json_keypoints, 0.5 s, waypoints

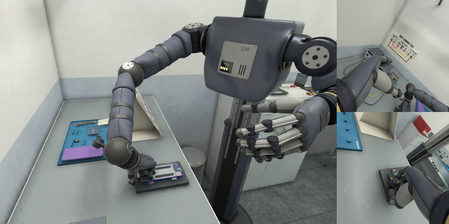R 474 -103 25, -1 0 -100, -98 -22 1, 10, tips 18 29 107, 18 64 106, 7 43 74, -10 40 66, -21 39 60. L 469 202 386, 35 -88 -32, -93 -37 -1, 96, tips 15 12 123, 21 -106 124, 4 -106 125, -13 -107 122, -28 -104 102. Base. Camera 805 311 555, -67 -60 -45, -69 73 5
{"right": {"points": [475.1, -103.1, 145.0, 488.9, -99.7, 24.9, 459.9, -106.1, 25.1], "thumb": [17.8, 29.0, 106.9], "index": [18.1, 64.0, 105.9], "middle": [6.7, 43.3, 73.6], "ring": [-9.7, 40.3, 65.6], "little": [-21.0, 38.8, 59.8]}, "left": {"points": [426.7, 306.8, 424.4, 415.3, 180.0, 385.0, 523.1, 223.0, 386.3], "thumb": [15.1, 12.0, 123.1], "index": [21.1, -105.6, 124.2], "middle": [4.0, -106.2, 125.3], "ring": [-12.6, -106.9, 121.5], "little": [-28.1, -104.4, 102.2]}, "base": [0.0, 0.0, 0.000]}

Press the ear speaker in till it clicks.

{"right": {"points": [478.4, -104.6, 151.0, 493.4, -101.3, 31.0, 463.8, -107.6, 31.0], "thumb": [17.8, 28.8, 106.9], "index": [16.9, 65.8, 109.7], "middle": [6.7, 43.3, 73.2], "ring": [-9.7, 40.9, 64.8], "little": [-21.6, 39.5, 59.1]}, "left": {"points": [428.3, 307.0, 423.8, 416.8, 180.2, 384.3, 524.6, 223.1, 385.5]}, "base": [0.1, 0.0, 0.000]}
